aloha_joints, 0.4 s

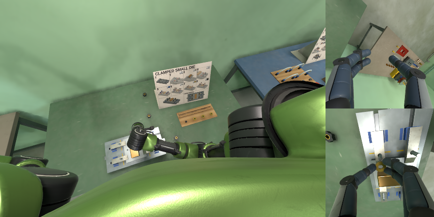R joints -65 -8 121 -34 -92 -125, 285 72 114, -1 0 -100, -100 -4 1, 14, tips 0 -16 145, 12 14 146, -12 16 146. L joints 66 44 112 -46 -103 -153, 207 779 483, -11 37 -92, -54 76 37, 40, tips 0 29 146, 12 -28 147, -12 -28 147. Torso joints 731. Base. Camera 92 -12 856, 42 -11 -90, -25 -97 0
[1.148, 0.760, 1.963, -0.811, -1.790, -2.670, 0.32, 0.000, 0.029, 0.146, 0.012, -0.028, 0.147, -0.012, -0.028, 0.147, -1.132, -0.131, 2.111, -0.599, -1.608, -2.188, 0.11, 0.000, -0.016, 0.145, 0.012, 0.014, 0.146, -0.012, 0.016, 0.146, 0.731, 0.000, 0.000, 0.000]

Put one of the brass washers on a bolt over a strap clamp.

[1.149, 0.760, 1.963, -0.811, -1.789, -2.669, 0.32, 0.000, 0.029, 0.146, 0.012, -0.028, 0.147, -0.012, -0.028, 0.147, -1.096, -0.156, 2.125, -0.559, -1.597, -2.218, 0.00, 0.000, -0.007, 0.142, 0.012, 0.007, 0.144, -0.012, 0.009, 0.143, 0.731, 0.000, 0.000, 0.000]
